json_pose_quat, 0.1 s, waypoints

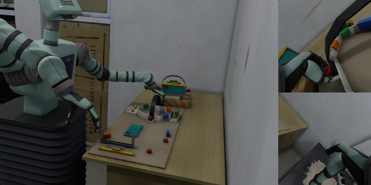R 391 -400 306, 0 0 -100, 100 0 0, 81, tips 13 -10 103, 18 89 104, 3 90 105. L 457 620 43, 1 -4 -100, -97 -24 0, 16, tips 12 -22 104, 18 -53 106, 3 -50 105. Base. Camera 752 -1147 685, -23 92 -30, 96 26 6
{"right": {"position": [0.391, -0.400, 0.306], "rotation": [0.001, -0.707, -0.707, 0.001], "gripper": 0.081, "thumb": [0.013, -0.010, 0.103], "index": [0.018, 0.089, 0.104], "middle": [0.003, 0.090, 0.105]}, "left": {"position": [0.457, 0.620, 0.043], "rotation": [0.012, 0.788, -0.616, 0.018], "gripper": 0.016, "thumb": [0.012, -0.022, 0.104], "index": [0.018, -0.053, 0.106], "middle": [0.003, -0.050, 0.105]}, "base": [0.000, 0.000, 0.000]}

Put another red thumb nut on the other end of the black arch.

{"right": {"rotation": [0.001, -0.707, -0.707, 0.000]}, "left": {"position": [0.457, 0.620, 0.042], "rotation": [0.007, 0.787, -0.616, 0.014], "thumb": [0.012, -0.021, 0.104], "index": [0.018, -0.054, 0.106], "middle": [0.003, -0.051, 0.105]}}
